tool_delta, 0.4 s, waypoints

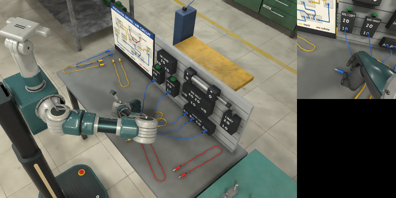R -98 1241 1052, -17 89 43, 87 -7 49, 11, tips 17 29 106, 17 65 108, 6 43 74, -10 40 66, -21 39 59. Base. Camera 1277, 0 74 67, 100 0 0

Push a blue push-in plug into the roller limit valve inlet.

R494500517507496502501t500500500i500500500m500500500r500500500l500500500 B500500500
